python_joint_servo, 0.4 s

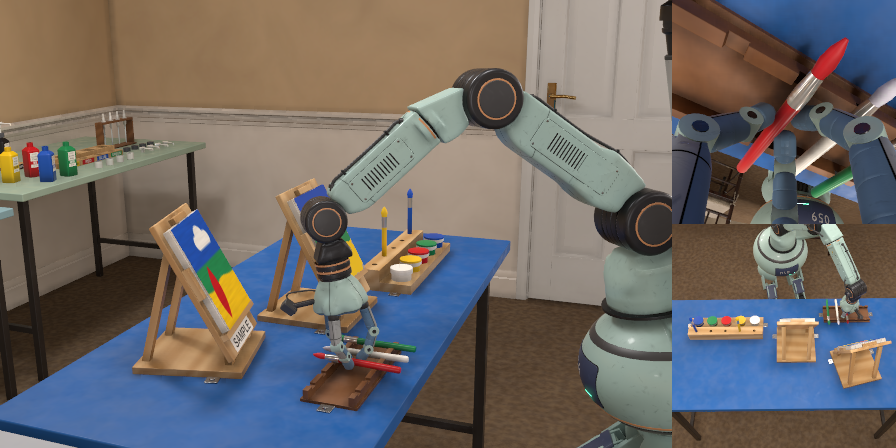R joints -19 36 83 3 59 122, 473 194 32, -19 4 -98, -26 -97 1, 13, tips 0 -16 147, 11 8 146, -12 8 145. Torso joints 177. Base. Camera 340 1470 608, 12 -96 -25, -99 -12 -1
arm.servo_j([-0.326, 0.633, 1.455, 0.046, 1.038, 2.133])
arm.gripper.move(0.013)
arm.move_thumb(0.000, -0.016, 0.147)
arm.move_index(0.011, 0.008, 0.146)
arm.move_middle(-0.012, 0.008, 0.145)
torso.move(0.177)
base.move(0.000, 0.000, 0.000)

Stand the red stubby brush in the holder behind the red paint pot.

arm.servo_j([-0.282, 0.484, 1.595, 0.030, 0.997, 2.121])
arm.gripper.move(0.000)
arm.move_thumb(0.000, -0.011, 0.144)
arm.move_index(0.009, 0.004, 0.144)
arm.move_middle(-0.011, 0.005, 0.144)
